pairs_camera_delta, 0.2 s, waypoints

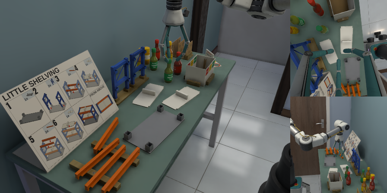R 109 -162 1075, 0 84 54, 27 52 -81, 38, tips 0 -25 200, 22 13 199, -22 13 199. Base. Camera 636, 0 -84 -55

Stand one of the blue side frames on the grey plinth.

position x=-60 y=-2 z=-8 rotation rx=-0.1 ry=-10.7 rz=-6.4 grip=+1 thumb thumb_x=+0 thumb_y=+0 thumb_z=+0 index index_x=+0 index_y=+0 index_z=+0 middle middle_x=+0 middle_y=+0 middle_z=+0 | base forward=+0 left=+0 turn_left=+0.0
